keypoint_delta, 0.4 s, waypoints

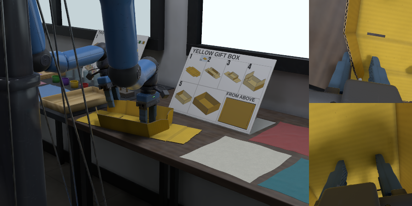R -22 538 1523, 0 100 0, 54 0 84, 51. L -166 504 1661, 22 97 -11, -52 1 -86, 33. Base. Camera 553, 0 29 96, 100 -1 0

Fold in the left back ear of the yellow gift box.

R500500499496501498502501505 L499501501503499503499499495
